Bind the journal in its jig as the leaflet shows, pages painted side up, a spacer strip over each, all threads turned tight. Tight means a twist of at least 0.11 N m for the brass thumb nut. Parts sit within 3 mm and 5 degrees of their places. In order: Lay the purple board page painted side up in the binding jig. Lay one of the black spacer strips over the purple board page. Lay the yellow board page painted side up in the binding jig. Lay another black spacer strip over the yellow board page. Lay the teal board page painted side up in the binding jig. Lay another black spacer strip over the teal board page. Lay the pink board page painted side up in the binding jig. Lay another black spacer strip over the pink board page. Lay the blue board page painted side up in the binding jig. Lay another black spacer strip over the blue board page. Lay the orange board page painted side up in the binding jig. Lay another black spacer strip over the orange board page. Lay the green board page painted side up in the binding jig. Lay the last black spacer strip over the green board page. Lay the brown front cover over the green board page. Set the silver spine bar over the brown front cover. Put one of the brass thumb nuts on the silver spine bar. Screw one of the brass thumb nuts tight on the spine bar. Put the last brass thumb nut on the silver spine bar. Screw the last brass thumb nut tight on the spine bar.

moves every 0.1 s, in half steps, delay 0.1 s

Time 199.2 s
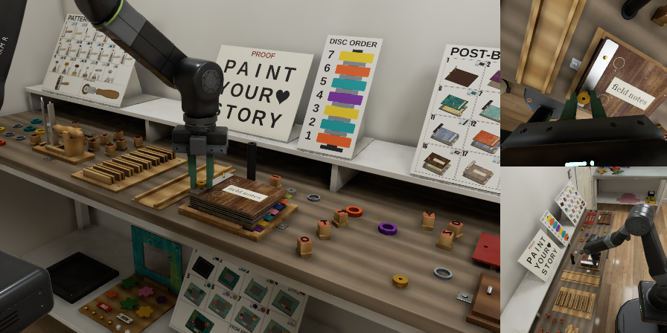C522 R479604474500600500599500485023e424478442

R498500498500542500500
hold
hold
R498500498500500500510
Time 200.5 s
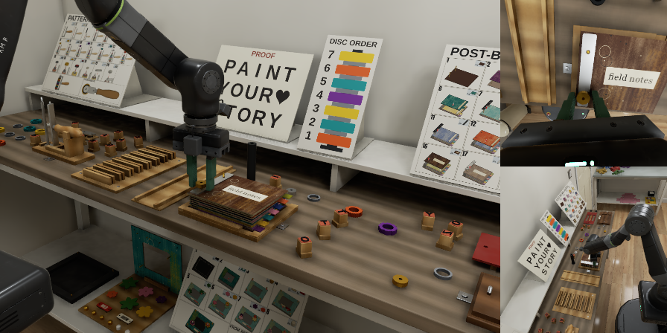C522 R479604473500600500596500470031e424478442

R496498499500384500500
R498498498500384500500
R498498498500382500500
R498498498500382500500
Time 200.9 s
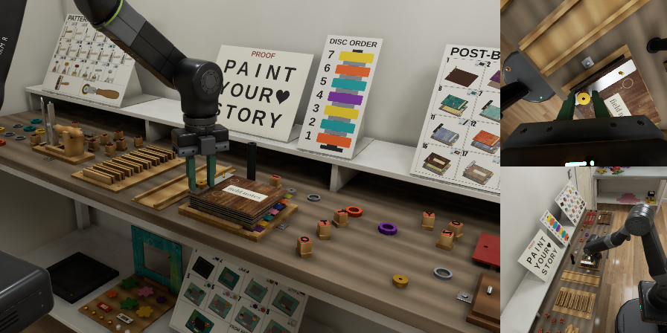C522 R479604473500600500583500556031e424478442

R498498500500384500500
R498498500500384500500
R498500500500382500500
R498500498500382500500
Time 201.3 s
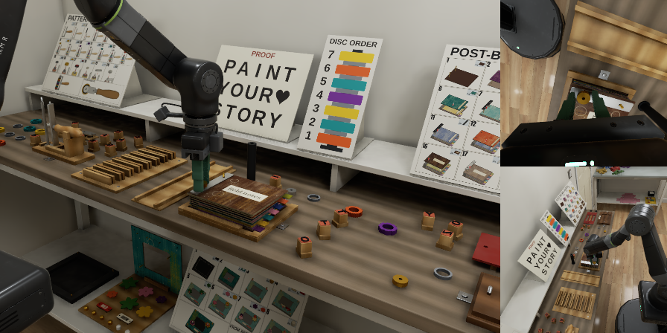C522 R479604474500600500508500600031e424478442

R498498498500384500500
R498498500500384500500
R498498500500382500500
R498498500500382500500
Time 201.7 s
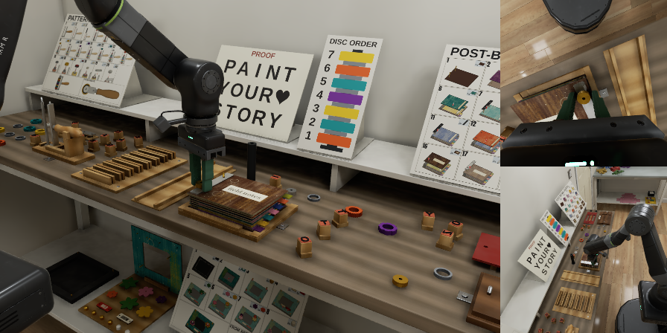C522 R479604474500600500427500569031e424478442

R498498498500384498500
R498500498500384498500
R496498499500384500500
R498498500500382500500
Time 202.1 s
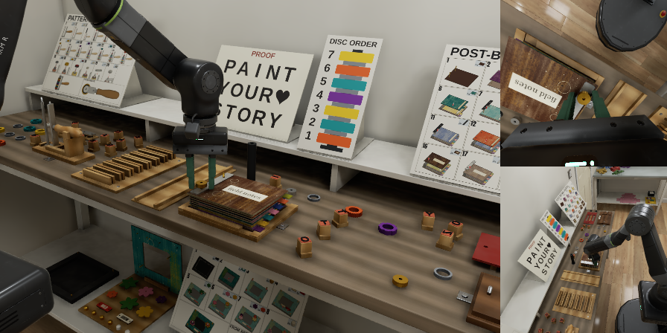C522 R479604473500600500401500486031e424478442

R498498500500382498500
R498498498500384498500
R498498498500384500500
R498498498500384500500
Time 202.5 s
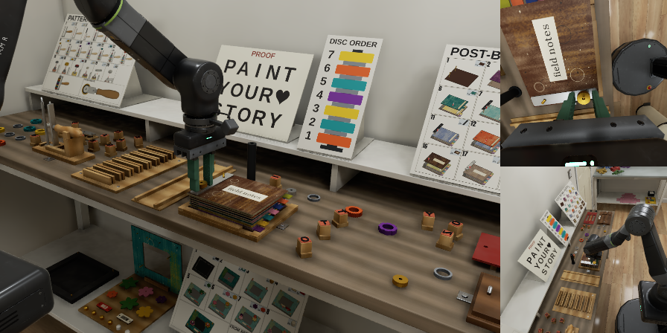C522 R479604473500600500449500414031e424478442

R498500500500382500500
R498498500500382500500
R498498500500392498469
R498498500500434498500
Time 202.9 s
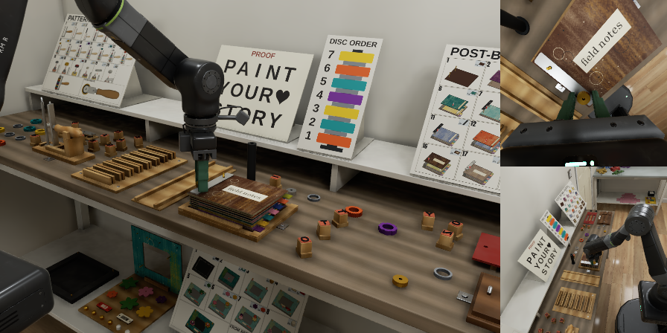C522 R479604474500600500534500406031e424478442

R496498497500476500500
hold
hold
hold
R498498498500510500500
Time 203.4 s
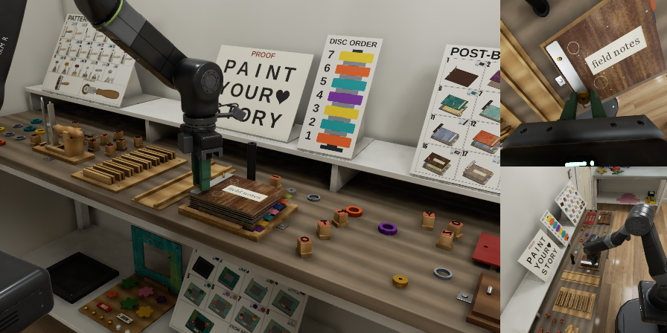C522 R479604474500600500552500415024e424478442

R498500498500550500500
R498500500500594500500
R498500500500614500500
R498500500500616500500
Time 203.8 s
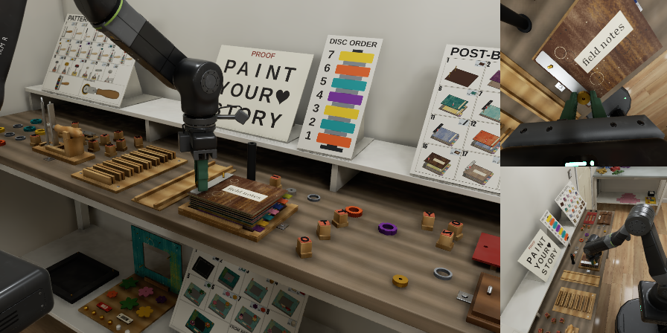C522 R479604474500600500517500402024e424478442

R498500500500616500500
R498500500500618500500
R498500500500618500500
R498500500500616500500
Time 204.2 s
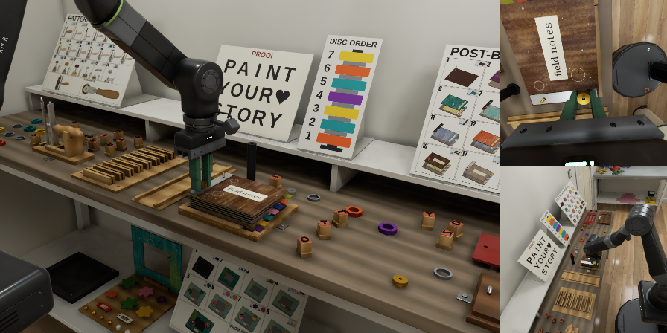C522 R479604473500600500434500425024e424478442

R498500500500616500500
R498500500500618500500
R498500500500618500500
R498500500500616500500
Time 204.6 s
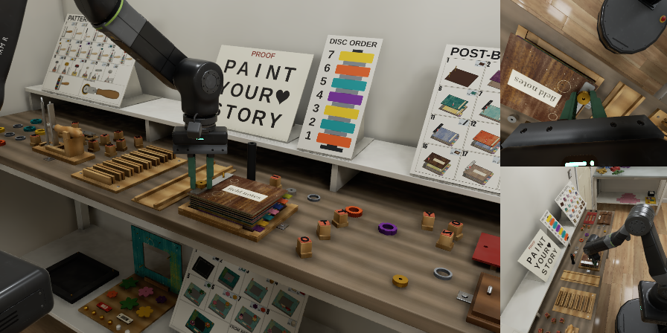C522 R479604473500600500400500504024e424478442

R498500500500616500500
R498500500500618498500
R498500500500618498500
R498500500500616500500
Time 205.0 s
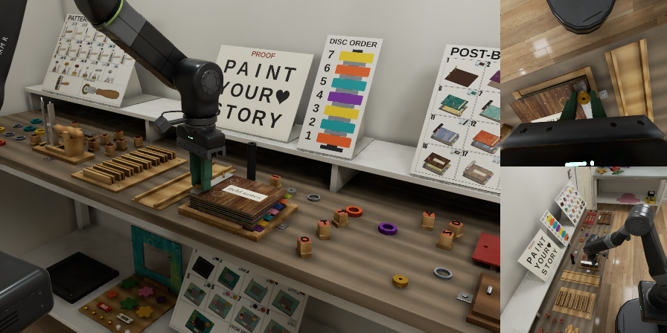C522 R479604474500600500441500581024e424478442

R498500498500616500500
R498500498500618500500
R498500498500618500500
R498500498500616500500
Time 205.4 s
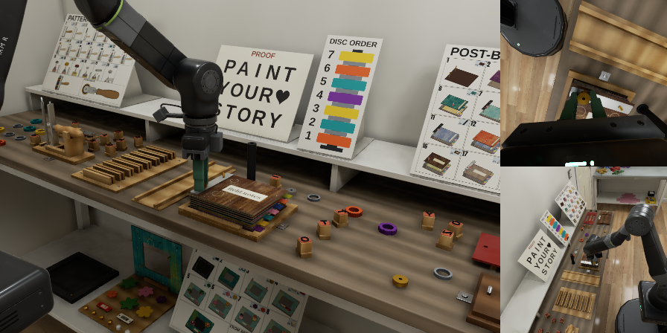C522 R479604474500600500526500597024e424478442

R498500498500616500500
R498500498500618500500
R498500498500618500500
R498500498500618500500
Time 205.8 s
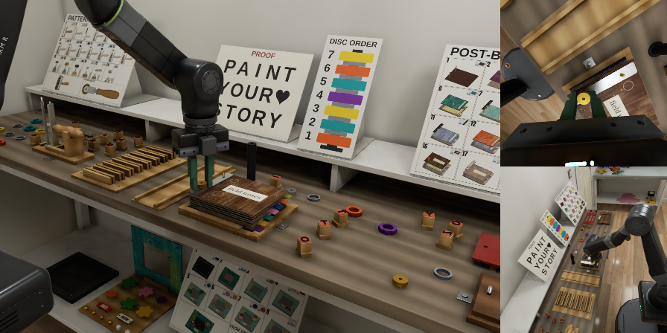C522 R479604474500600500592500540024e424478442

R498500498500616500500
R498500498500608500500
R498500498500568500500
R498500498500524500500
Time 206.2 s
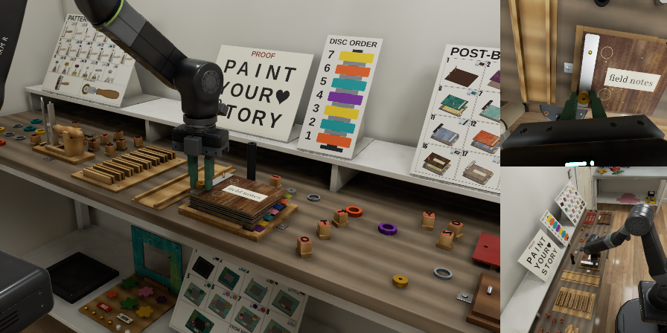C522 R479604474500600500590500456024e424478442

hold
hold
R498500498500500500510
R498500498500500500507
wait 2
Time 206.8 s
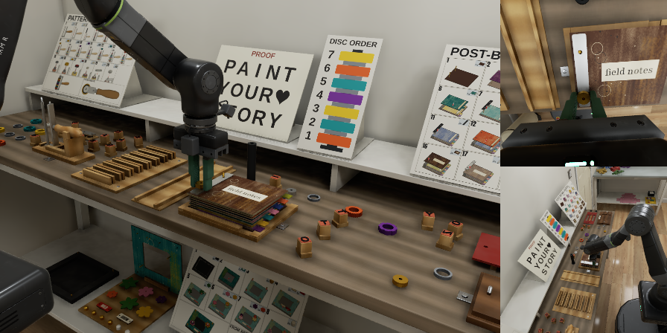C522 R479604474500600500584500446024e424478442

hold
hold
R498498500500492500500
R498498500500450500500
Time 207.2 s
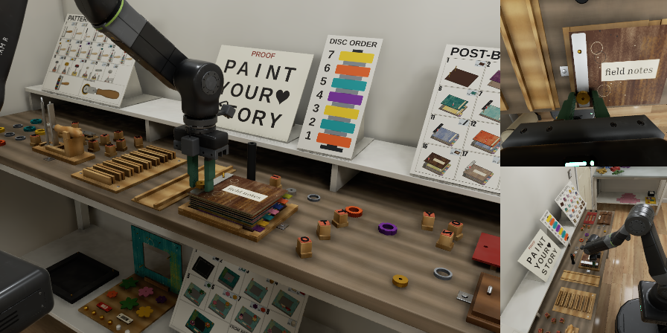C522 R479605473500600500584500446031e424478442

R498498500500408498500
R498498500500390498500
R498498500500386500500
R498498500500386500500
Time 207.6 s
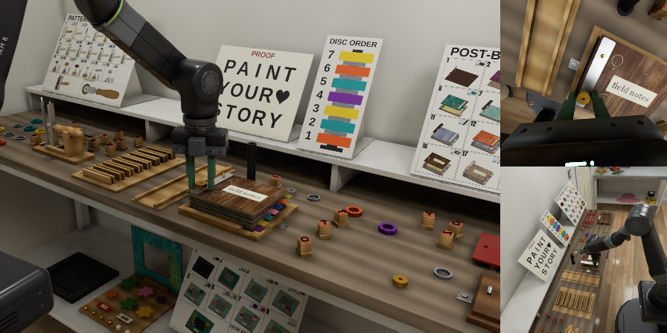C522 R479605473500600500600500502031e424478442

R498498498500386500500
R498498498500386500500
R498498500500386500500
R498500500500386500500
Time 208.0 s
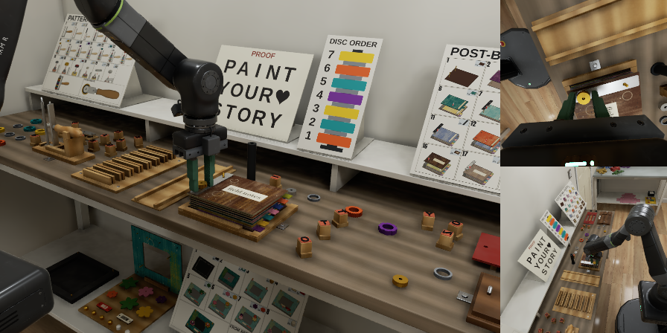C522 R479604473500600500563500578031e424478442

R498500500500386500500
R498498498500386500500
R498498498500394500469
R498498498500434500500
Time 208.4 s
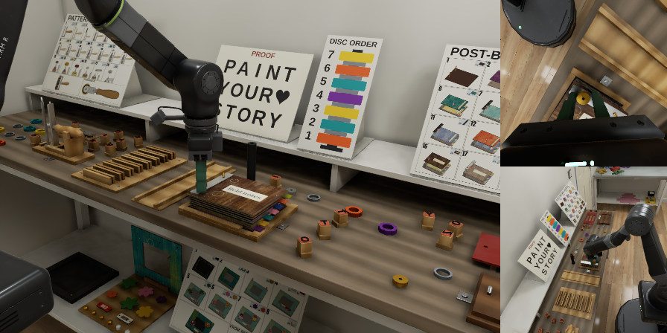C522 R479605474500600500481500598031e424478442

R498498500500476500500
hold
hold
hold
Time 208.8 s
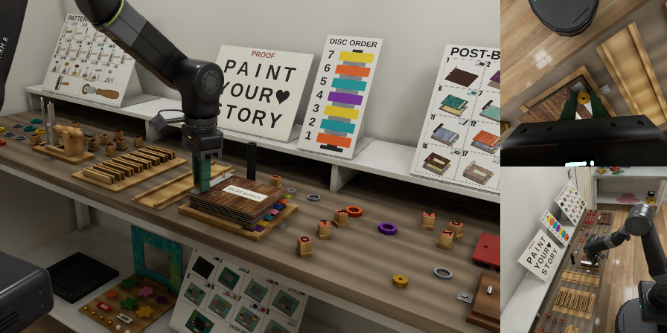C522 R479604474500600500452500588024e424478442

R498498498500508500500
R498500498500550500500
R498500498500594500500
R498500500500612500500
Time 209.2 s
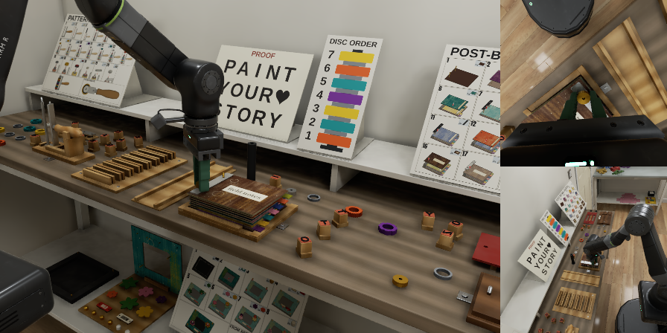C522 R479604474500600500468500595024e424478442

R498500500500608500500
R498500500500566500500
R498500500500522500500
hold
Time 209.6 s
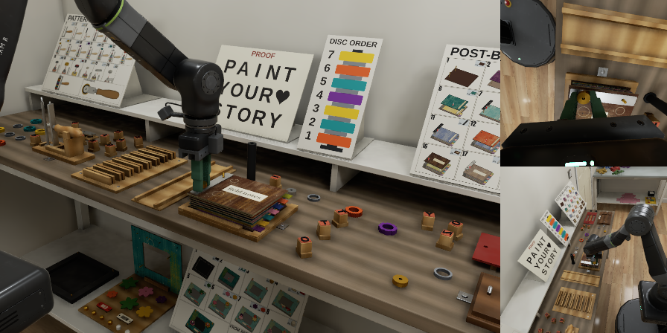C522 R479604473500600500537500593024e424478442

hold
R498500500500522500500
R498500500500544500500
R498500500500550500500
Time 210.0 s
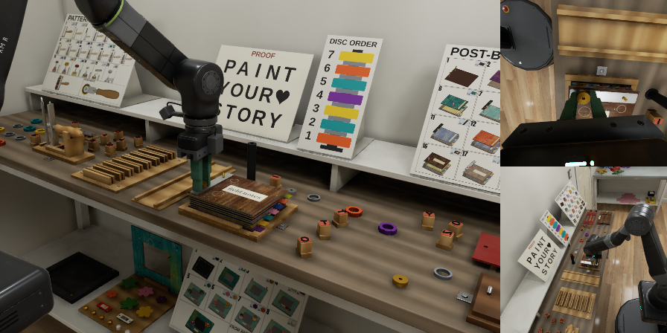C522 R479604473500600500545500590024e424478442

R498500500500550500500
R498500500500550500500
R498498500500550500500
R498498500500550500500
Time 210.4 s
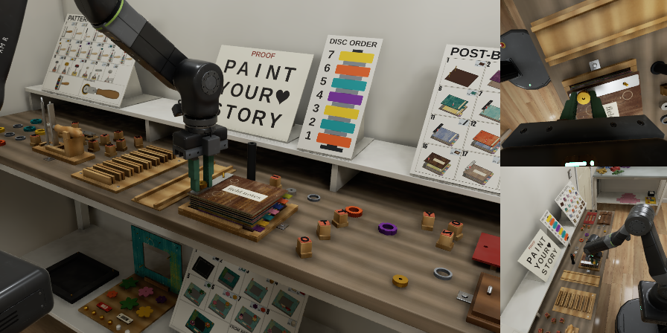C522 R479604473500600500575500566024e424478442

R498500500500550500500
R498498500500550500500
R498498500500548500500
R498498498500480500500
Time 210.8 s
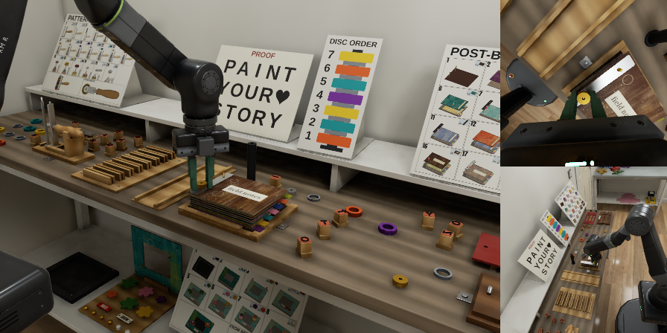C522 R479604474500600500594500533023e424478442

R498498498
hold
hold
hold
R498498500500518500500
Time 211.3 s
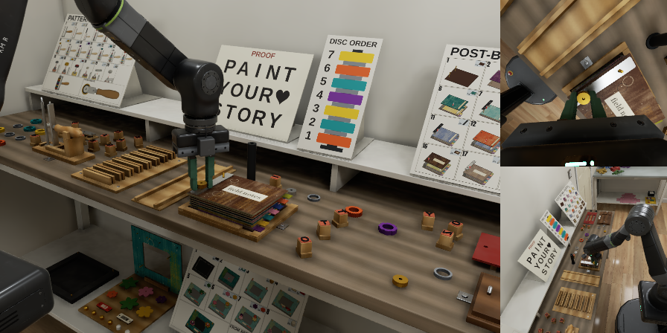C522 R479604474500600500591500541023e424478442

R498498500500536500500
R498498500500542500500
R498498498500542500500
R498498498500542500500
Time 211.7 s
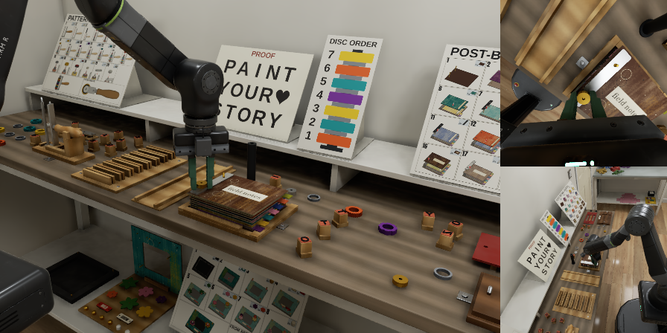C522 R479604474500600500598500521023e424478442

R498498498500540500500
R498498498500526500500
R498498500500510500514
R498498500
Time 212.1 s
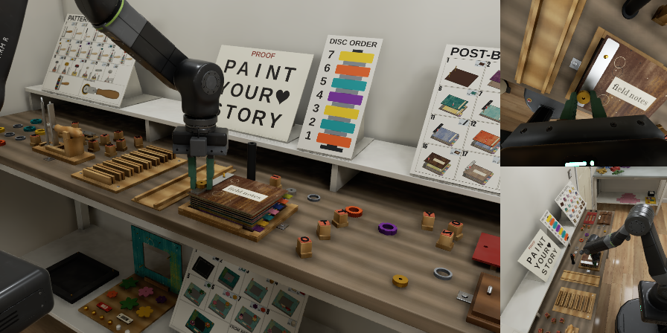C522 R479604473500600500600500496024e424478442

hold
hold
hold
hold
R498484498
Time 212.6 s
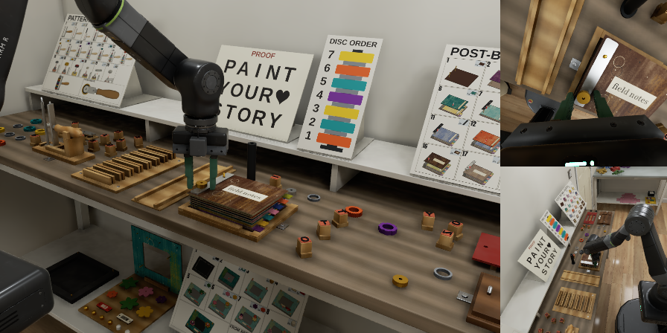C522 R479604474500600500600500495038e424478442

R501468496500498498500
R520454484500488498500
R543452468500476500500
R570468449500464500500
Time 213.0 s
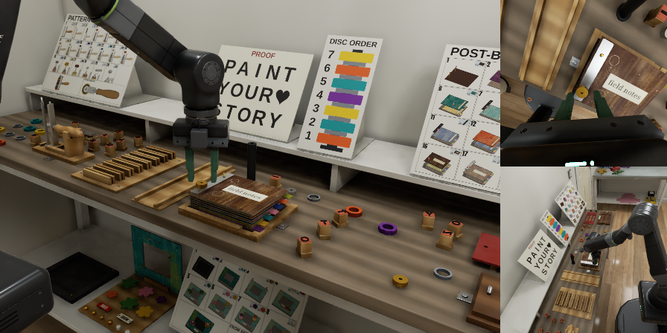C522 R481598472500600500600500499038e422476439

R587488436500456500500
R594498431500452500500
R594500431498450500500
R594498431498450498500
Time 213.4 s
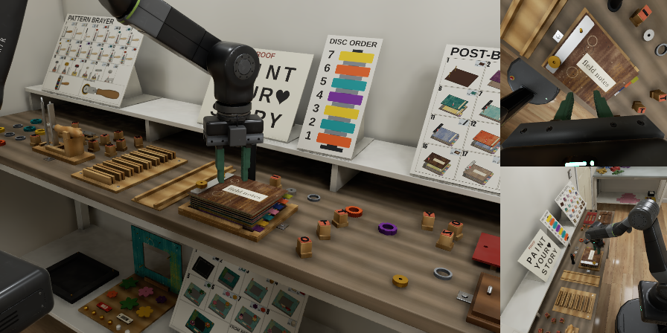C522 R499594459500600501595500530038e431478434

R594498431500450498500
R594498431500450500500
R594500431500450500500
R592498431498450498500
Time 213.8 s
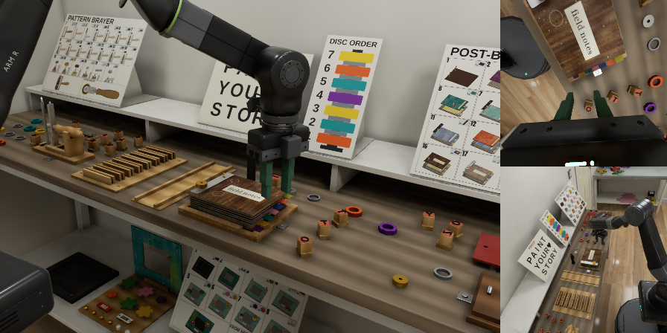C522 R521594444500600500577500563038e445485428

R592498431498450498500
R593498433500450498500
R594498431500452498500
R594498431500452498500
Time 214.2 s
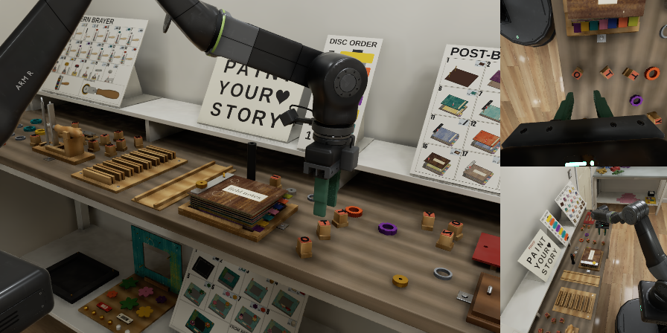C522 R542595429500600500548500588038e459495422

R591500433500450498500
R584508438498454498500
R572516445498460500500
R548536465500474500500
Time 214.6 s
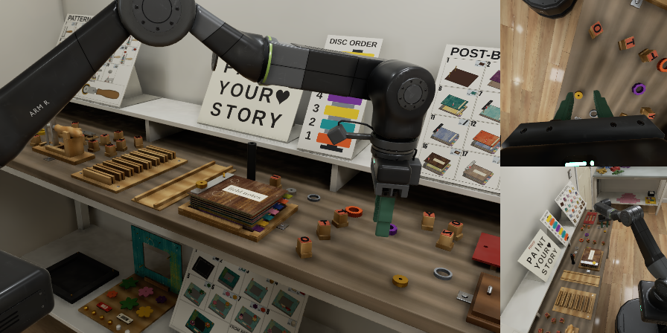C522 R562595414500600500513500599038e473512416

R522552482500488498500
R503544495
R496528499
R498512500
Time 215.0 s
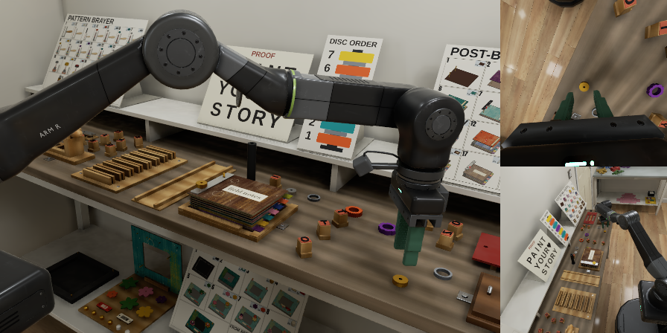C522 R569605409500600500500500600038e479523414

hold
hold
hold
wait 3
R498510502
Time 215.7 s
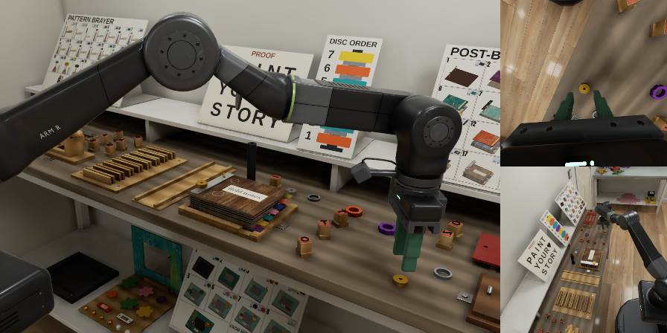C522 R570607409501600500501500600038e479524414

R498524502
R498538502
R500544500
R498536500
